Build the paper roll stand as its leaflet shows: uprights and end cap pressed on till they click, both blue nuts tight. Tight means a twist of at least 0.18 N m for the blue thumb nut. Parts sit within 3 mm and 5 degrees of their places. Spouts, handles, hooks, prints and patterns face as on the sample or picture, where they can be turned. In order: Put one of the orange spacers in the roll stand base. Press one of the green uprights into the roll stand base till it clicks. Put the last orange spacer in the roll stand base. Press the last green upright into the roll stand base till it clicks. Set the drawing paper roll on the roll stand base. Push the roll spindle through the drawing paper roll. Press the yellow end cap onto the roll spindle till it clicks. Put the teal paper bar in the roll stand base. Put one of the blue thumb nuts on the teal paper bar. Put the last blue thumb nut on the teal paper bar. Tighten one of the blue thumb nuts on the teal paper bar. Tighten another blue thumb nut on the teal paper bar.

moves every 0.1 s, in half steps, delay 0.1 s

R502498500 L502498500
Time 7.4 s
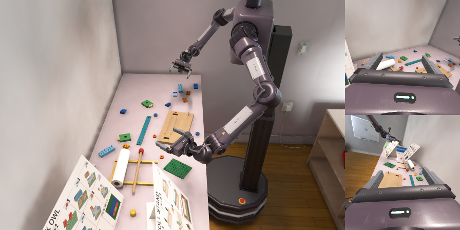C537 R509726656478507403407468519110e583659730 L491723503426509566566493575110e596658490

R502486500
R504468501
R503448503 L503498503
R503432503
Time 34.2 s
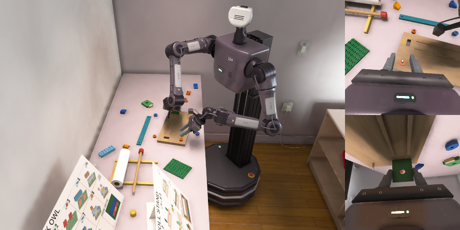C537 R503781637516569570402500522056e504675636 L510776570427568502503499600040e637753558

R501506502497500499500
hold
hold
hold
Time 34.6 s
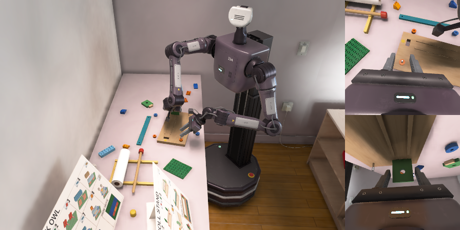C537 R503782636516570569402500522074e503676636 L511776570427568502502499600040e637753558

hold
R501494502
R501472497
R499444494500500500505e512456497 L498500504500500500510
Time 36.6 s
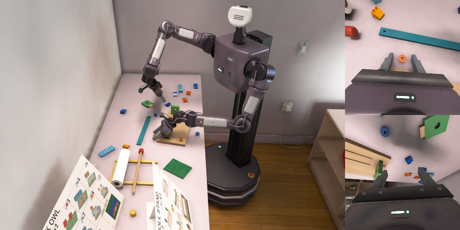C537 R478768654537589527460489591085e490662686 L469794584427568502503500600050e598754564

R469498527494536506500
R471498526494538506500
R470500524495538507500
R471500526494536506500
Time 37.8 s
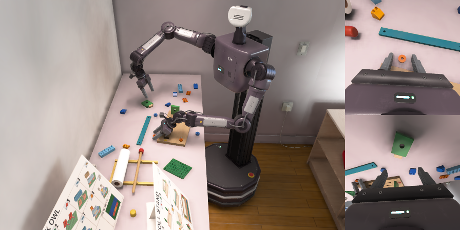C537 R458773670536592484540500592085e493674713 L469794585427568502503500600050e598754564

R480526521492536491500
R479526516493536492500
R481532515495534491500
R484540512496530493500e496544493
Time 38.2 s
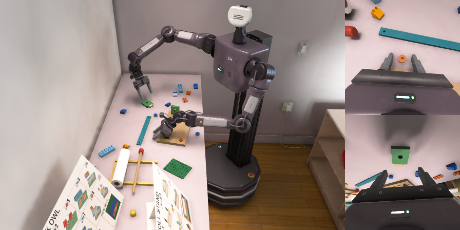C537 R453779674536588469564501577085e494681716 L469794585427568502503500600050e598754564

R493552504498520497500e497544490
R504560500499508498500
R506550494
R505534497
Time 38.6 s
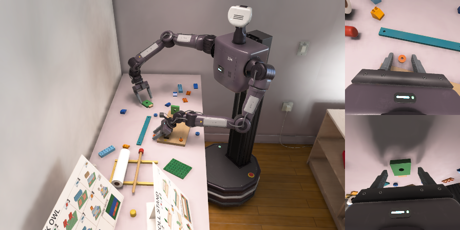C537 R451792675535586464573499569085e493691714 L469794585427568502503500600050e598754564

R503516498
hold
hold
hold
hold
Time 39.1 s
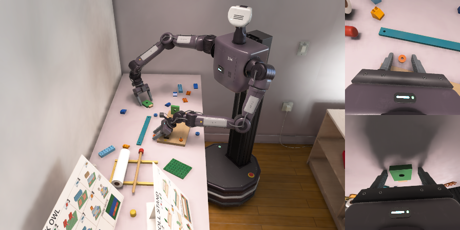C537 R451795675535586464572500569085e492692713 L469794585427568502503500600050e598754564

hold
R503498498
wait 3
R506494494
R507492489501500502460 L502498499501500502460
R506494490501500502460 L502498499501500502460
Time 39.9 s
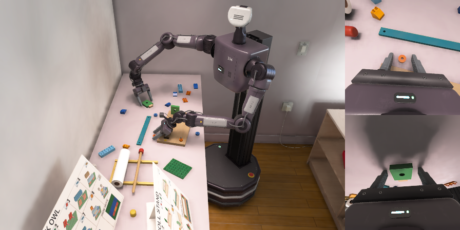C537 R452794674535586464572500569085e492692713 L469794585427568502503500600050e598754564

R504496495500500500460 L503500498500500500460
hold
R503498501500500500460 L503498501500500500460
R503498501500500500460 L503498501500500500473
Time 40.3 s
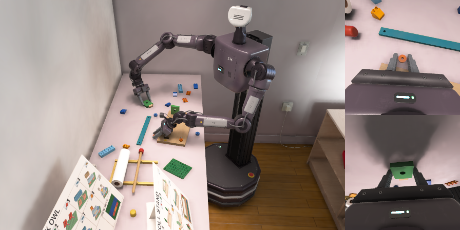C537 R452794673535586464572500569056e493692714 L469794584427568502503500600021e598754564

R503498501500500500490
R504498500500500500490
R503496501501500502490 L502494499
R503486505500500500500 L502478499
R501472509 L504458500
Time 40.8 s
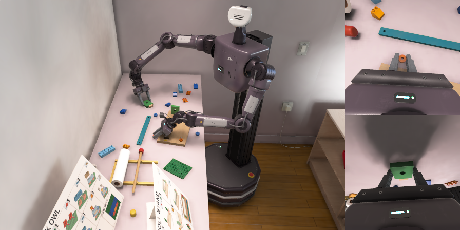C537 R452793673534587464572500569056e493691714 L469793585427568502503500600020e598754564

R501454509 L515440510500506500500
R504444502 L527432523500512500500e509506504
R504452500 L548452544500522500500e526512508
R504468500 L567482561500530500500e539514508
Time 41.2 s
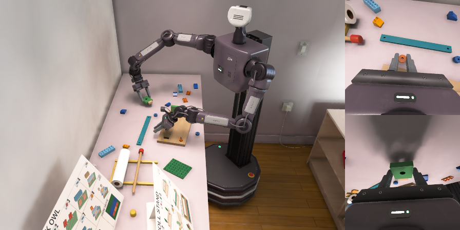C537 R452784674535586464572500569056e494687717 L473781588427568507509500600020e601755564

R503482498 L576498567500534500500e545512506
R502490499 L577500569501536502500e541510504
L578500571501536502500e536508502
L578500571502536499500e532504503
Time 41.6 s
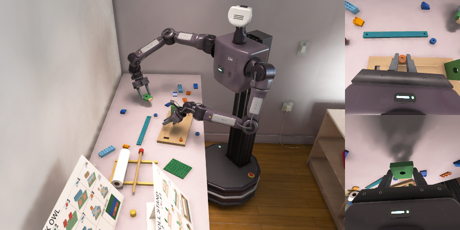C537 R452781674535586464572500569056e494686717 L487780601430567523531500595020e610757565

L579500572502536499500e526502501
L580502571500536500500e525502499
L579502570500536500500e522502499
L578500568500536500500e517500497
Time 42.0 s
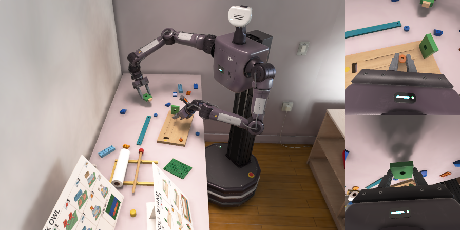C537 R452781675535586464572500569056e494686717 L504780616438567540555500584020e617758565

L576500564502534499500e512500497
L568500558502530499500e509500499
L550498543500522500500
L535498528500514500500
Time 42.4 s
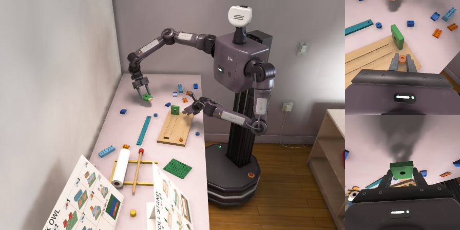C537 R452781675535586464572500569056e494686717 L520780630450567554574500568020e621758564

L520500514500508500500
L510500506
hold
hold
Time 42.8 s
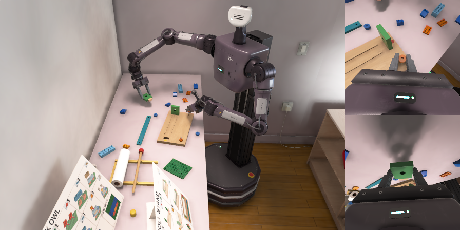C537 R451781675535586464572500569056e494686717 L524780635454568558578500562020e622757564

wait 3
L502506499
L501514497
L503520498
L503520498
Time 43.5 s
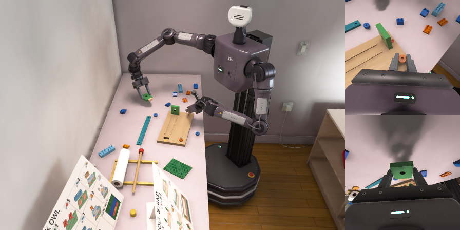C537 R452781675535586464572500569056e494686717 L524781634454568558578500562020e623757564

L503522498
L502524499
L503522501
L503518501e501504509
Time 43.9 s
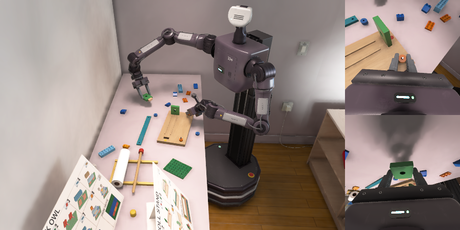C537 R452781675535586464572500569056e494686717 L524787634454567558578500562020e625757564

Le498502508
L502502499500500500500
hold
hold
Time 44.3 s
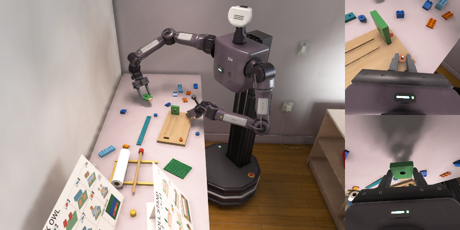C537 R452781675535586464572500569056e494686717 L524789634454568558578500562020e626758565

L502498499500500500520
hold
hold
L503498501
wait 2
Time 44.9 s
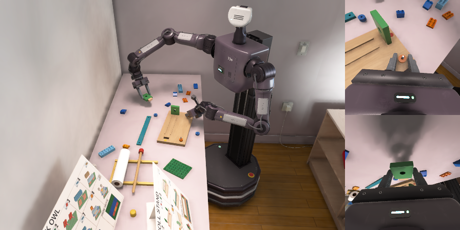C537 R452781675535586464572500569056e494686717 L524789634454568558578500562036e625758565

L502496499
L502484499
L502470499
L502458499
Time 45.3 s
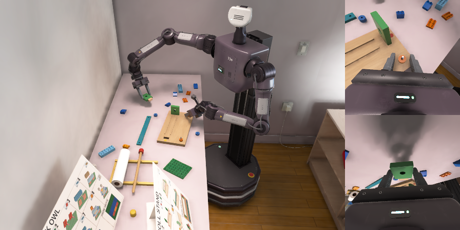C537 R452781675535586464572500569056e494686717 L524788634454568558578500562040e625758564

L503452501
L504458500e479500503
L503470498e482500506
L503484501
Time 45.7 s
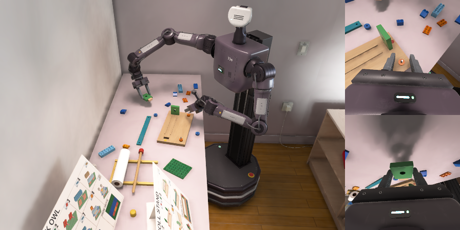C537 R451781675535586464572500569056e494686717 L524779634454568557578500562040e621758564

hold
L502498499
hold
B500500499
B501504493
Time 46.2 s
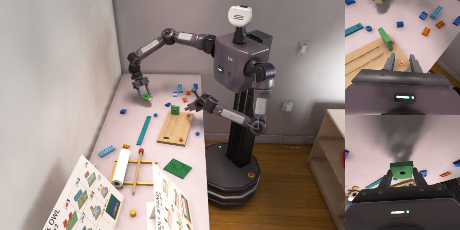C537 R452781675535586464572500569056e494686717 L524777634454568558578500562040e620758564

B504512481
R505496497500502500500 B508522467
B511530456
R504496495 B513536446
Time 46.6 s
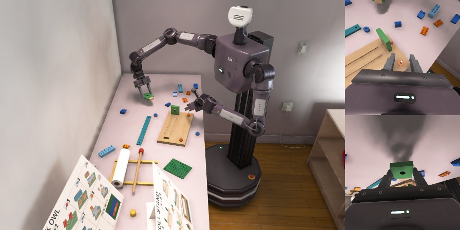C537 R455781678533586461576500565056e500686718 L525777634458568560582500558040e617758558

B516541437
B518545430
B518547427
B518547426
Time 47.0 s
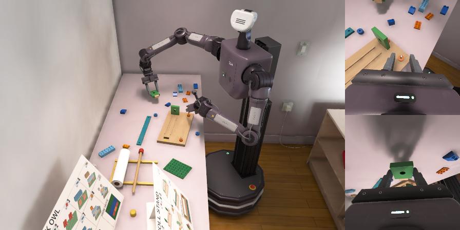C537 R468781688524586455589500546056e524686718 L528777630471568568592500539040e599758534

B519546428
B518544431
B515540438
B513534446
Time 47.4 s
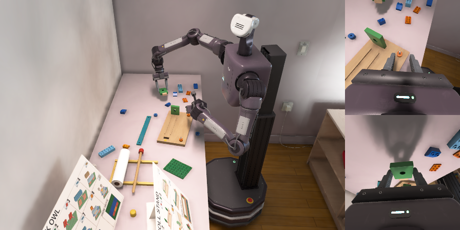C537 R482781695514586452596500528056e540686714 L529777626485568572598500520040e583758521

B510527457
B507520469
B504511483
hold
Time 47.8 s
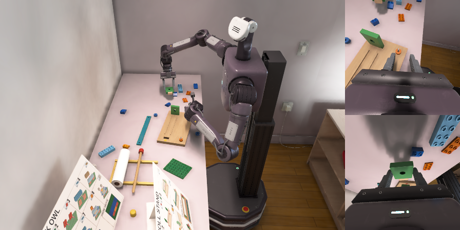C537 R493781698507586450599500514056e553686709 L530777624496568573600500506040e568758512

hold
hold
hold
hold
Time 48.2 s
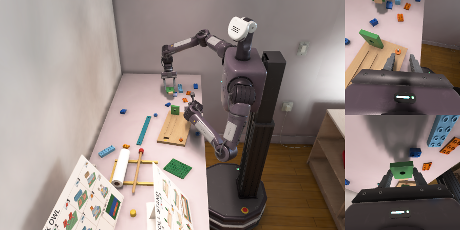C537 R493781699507586450599500514056e553686709 L530777624496568573600500506040e568758512

hold
hold
hold
R494494489497494505500 L493498490497494496540
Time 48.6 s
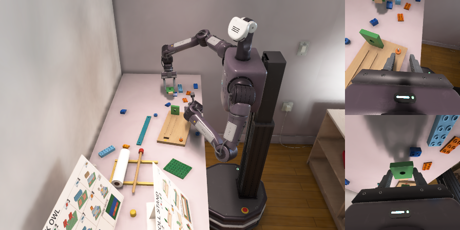C537 R493781698507586450599500514056e553686709 L530777624496568573600500506040e568758512

R485490475497486512500 L484498477496484494540
R475484464497480516500 L474500466493476490540
R468480456494476522500 L467500458491472487540
R465480453492472523500 L461498455490468484540
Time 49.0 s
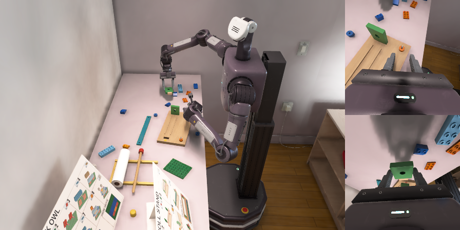C537 R489779693505586448596510526056e552685709 L525777619490571570598494519040e568757510

R465480453492470523500 L462498454490466484538
R464480450491470524500 L462500454490466484500e467488491
R466480451493472525500 L465500453490466484500e447478477
R469480448493472525500 L465498453489466486500e436468472
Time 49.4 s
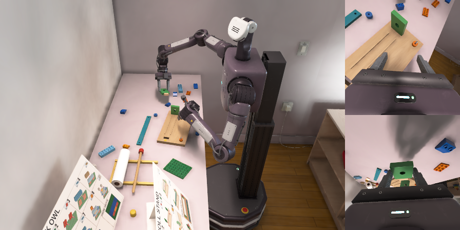C537 R481775684503583444587526543056e549685707 L518777610484577562590486541085e564756509

R472482447493472525500 L463498452489466486500e432462475
R474484446493472525500 L463498452488466483500e433458478
R480488444493472525500 L465500453489466482500e435454478
R485490442494472526500 L465498453490466484500e439450478
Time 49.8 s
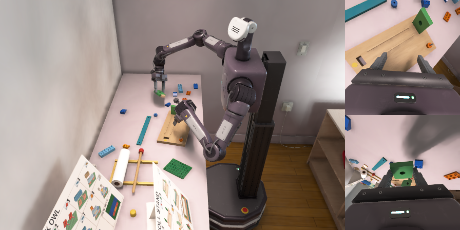C537 R474772671500580439566546559056e546684705 L508776599478585548572480567085e547745501

R492492441494472526500 L465498453491466487500e446452479
R496492438494474528500 L466498451491464487500e450450479
R499496436494474528500 L466498451492464489500e453444478
R501496436495474529500 L463498452493464492500e459444479
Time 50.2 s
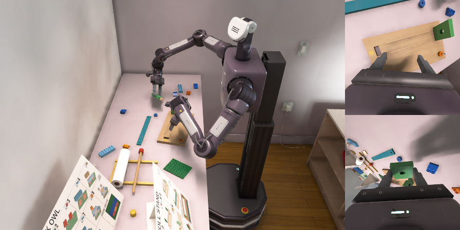C537 R472771660497577436545558568056e546685705 L501777590477590538553479582085e539737497

R501496436495474529500 L461498451494462493500e468450483
R499496436494474528500 L463496452494462495500e474454485
R500496434494476528500 L463496452494462499500e476456489
R502496435495476529500 L463496452494462499500e478458490
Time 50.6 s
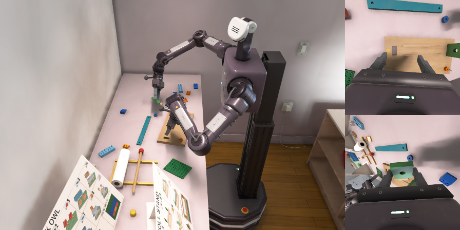C537 R471770646495573432517568572056e546686705 L492776579472593526526482595085e531726493

R500496438497476530500 L465496453496462500500e479458493
R498496437497476530500 L465496453495462502500e478456494
R501498436497476530500 L465496453495462502500e478456499
R501496436496476531500 L465496453494462499500e477454502
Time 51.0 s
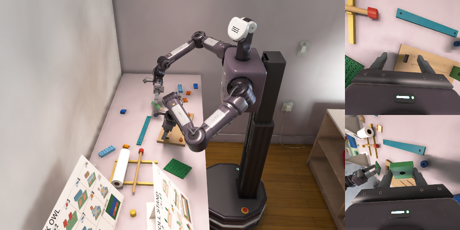C537 R471770630491569428484570570056e544687704 L483776568466593511494486599085e526714490

R501496436496478531500 L465496453494462499500e477452502
R501496436496478531500 L465496453495462502500e480456506
R501496436496478531500 L465496453495462502500e481458509
R505498438499478530500 L465496453495462502500e482462511
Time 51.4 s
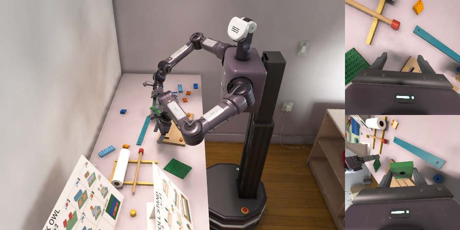C537 R471770618489566425460566564056e542688702 L475775559465594498469490595085e523706490

R510500441499478530500 L465494453496462505500e484464510
R515502443498478532500 L465494453497462507500e485462513
R519502445498480532500 L465494453496464509500e486460511
R525504446498480532500 L465494453497464512500e487460514
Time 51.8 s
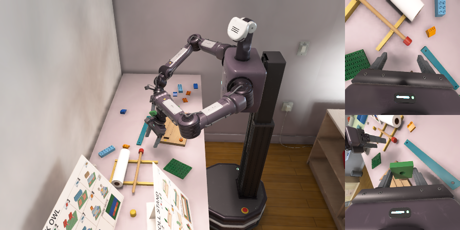C537 R472770605487562422435554554056e538690699 L467775548464592485443491582085e519698492

R529506447500480533500 L465494453498464514500e489462515
R533506449499480535500 L464494454497466516500e488466516
R534508450499482535500 L466494455497466516500e487466523
R536510451498482532500 L467494453497466516500e486468525
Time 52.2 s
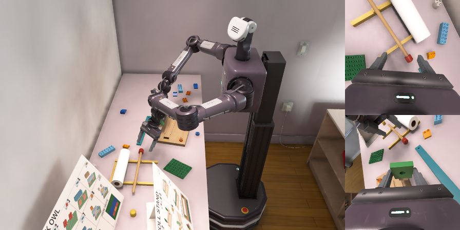C537 R479772592483557419414532540056e536693696 L458774536460587471422485561085e516687496

R536508451498480532500 L464492454496466518500e486470531
R535506453500482533500 L465494453496466518500e485478533
R534506456499484530500 L466494455498466519500
R527504466501486522500 L467494453498466519500
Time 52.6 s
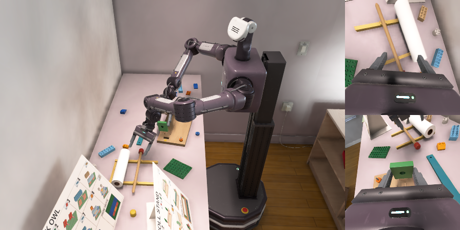C537 R485774582481552417405512529056e533695694 L450773527459582460413477542085e514682500

R517504477500492515500 L468494454497466516500
R510502487498496508500 L466494455497466516500
L468496456497466516500
L466512460498472514500
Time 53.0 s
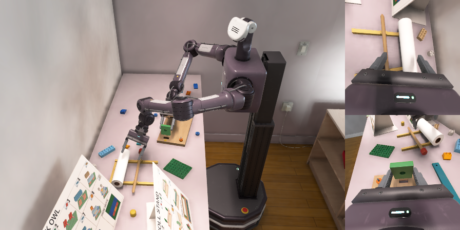C537 R489775577481550415402500522056e532697692 L442772517461576448408465519085e512685504

L465532466497478512500
L467548476498488508500
L471552486
L486534493
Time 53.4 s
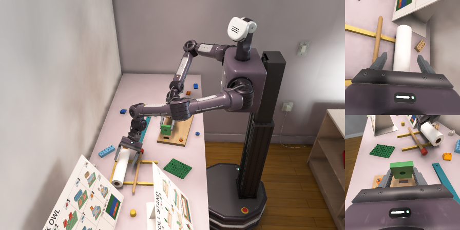C537 R489775577481549415402500522056e532697692 L433780509464571440410457504085e510694513

L498510499
hold
hold
hold
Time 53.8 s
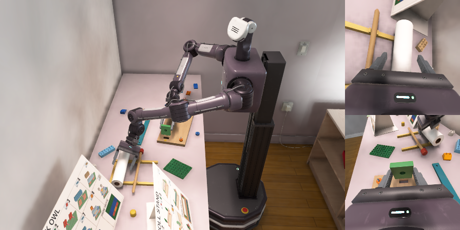C537 R489775577481549415402500522056e532697692 L432783509464571440410457504085e510695514

hold
R502500501
R501500503
hold
hold
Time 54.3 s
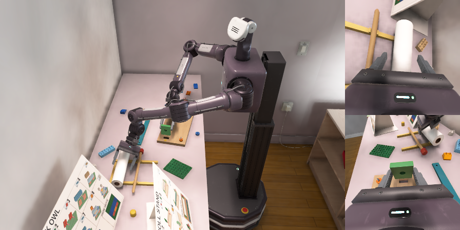C537 R489775577481549415402500522056e532697692 L432783509463571440410457504085e510695514

hold
L496512500
L491522500
L496516500
hold
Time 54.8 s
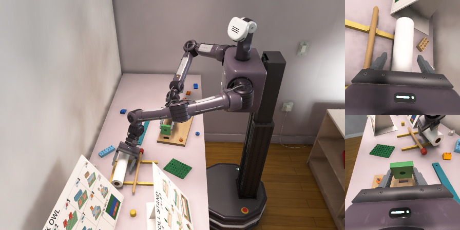C537 R489775577481550415402500522056e532697692 L431786509464571440410457504085e510697516

L503498499500500500500
hold
hold
hold
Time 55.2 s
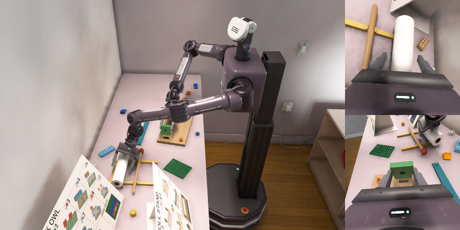C537 R489775577481549415402500522056e532697692 L430786509464572440410458504085e510698517

hold
hold
L504498500
hold
L504496500
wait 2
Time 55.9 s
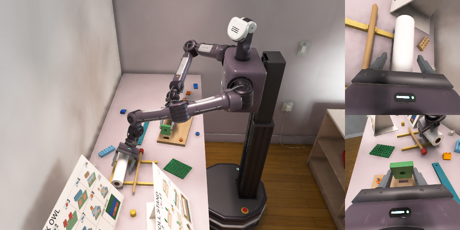C537 R489775577481549415402500522056e532697692 L430786509464572440410458504085e510698516

R504508500503500499500
R505520503504498500500
R504524502503498499500
R502522501
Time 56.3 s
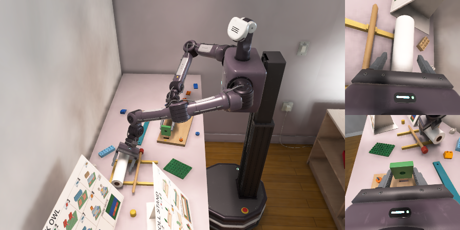C537 R490777577482551416402500521056e532697691 L430786509464571440410458504085e510698516

R503520499
R504522502
R502520501
R502522501
